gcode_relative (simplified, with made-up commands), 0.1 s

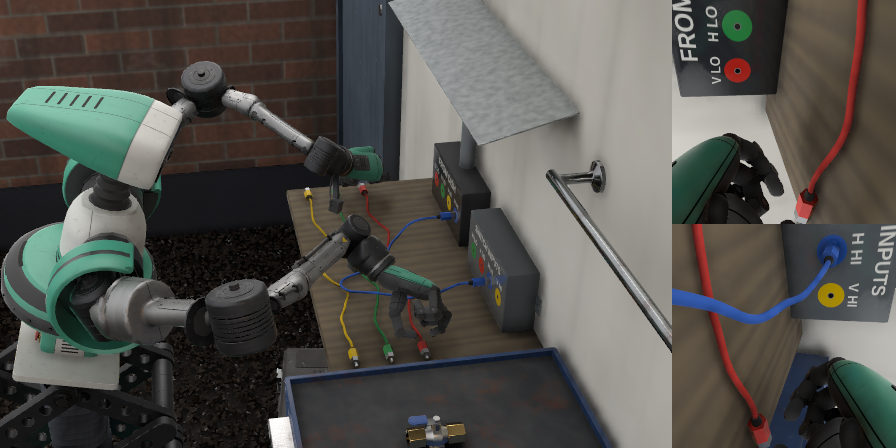R 619 -284 948, 1 -73 -68, 100 0 2, 11, tips 17 29 106, 17 66 108, 6 43 74, -10 41 66, -21 39 60. L 618 291 946, 2 72 -69, -100 1 -3, 11, tips 17 -29 106, 18 -66 107, 6 -44 74, -10 -40 66, -21 -40 59. Base. Camera 252 -1611 2020, 14 84 -52, 99 -16 -1

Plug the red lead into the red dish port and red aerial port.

T1 G91 G1 X0.6 Y0.2 Z-7.7 A0.0 B0.0 C0.0 S11.4
T2 G91 G1 X0.1 Y-0.8 Z-6.9 A0.0 B0.0 C0.0 S11.4
